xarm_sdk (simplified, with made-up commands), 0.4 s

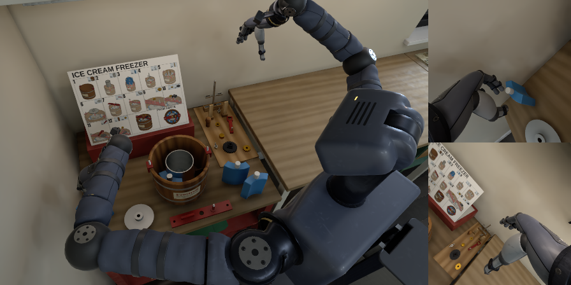R 584 -223 534, 0 0 -100, 100 0 0, 96, tips 15 -12 123, 21 106 124, 4 106 125, -13 107 122, -28 104 102. L 580 403 216, -12 7 -99, -42 -91 -2, 33, tips 14 -23 124, 24 -71 125, 6 -71 125, -10 -40 66, -21 -39 60. Base. Camera 11 409 1063, 47 -41 -78, -60 -80 6
right.set_servo_cartesian([584.3, -222.6, 533.5, -180.0, 0.0, 90.0])
right.set_gripper_position(850)
right.move_thumb(14.9, -12.0, 123.1)
right.move_index(21.1, 105.6, 124.2)
right.move_middle(3.9, 106.3, 125.3)
right.move_ring(-12.5, 106.7, 121.6)
right.move_little(-28.2, 104.4, 102.2)
left.set_servo_cartesian([580.1, 402.9, 216.0, -179.1, 7.7, -24.5])
left.set_gripper_position(289)
left.move_thumb(14.4, -23.2, 124.1)
left.move_index(23.8, -70.8, 125.1)
left.move_middle(6.4, -70.9, 125.4)
left.move_ring(-9.8, -40.0, 65.8)
left.move_little(-21.0, -38.7, 59.6)
base.move(0.0, 0.0, 0.0)

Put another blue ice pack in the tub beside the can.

right.set_servo_cartesian([584.5, -222.8, 533.2, -180.0, 0.0, 90.0])
left.set_servo_cartesian([592.5, 448.6, 195.4, -178.7, 7.9, -16.3])
left.set_gripper_position(287)
left.move_thumb(14.5, -22.8, 124.1)
left.move_index(23.7, -70.9, 125.1)
left.move_middle(6.3, -71.7, 125.3)
left.move_ring(-9.8, -39.9, 65.8)
left.move_little(-20.8, -38.8, 59.7)
